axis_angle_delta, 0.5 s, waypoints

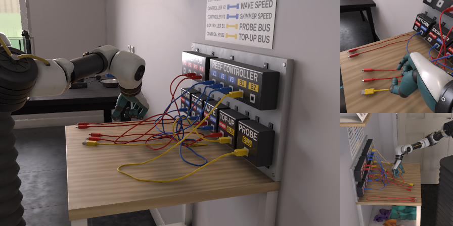R 387 -306 78, -19 42 -89, 97 21 -11, 13, tips 17 27 107, 17 67 107, 6 43 74, -10 40 66, -21 39 59. Base. Camera -236 -1115 373, 69 67 -26, 70 -72 1

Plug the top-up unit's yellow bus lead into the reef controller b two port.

position: -5.3 1.3 -3.1; rotation: 0.21 -0.23 0.95 19.6; gripper: 1.3; thumb: 0.0 0.0 0.0; index: 0.0 0.0 0.0; middle: 0.0 0.0 0.0; ring: 0.1 0.0 -0.1; little: 0.0 0.0 0.0
base: 0.0 0.0 0.0
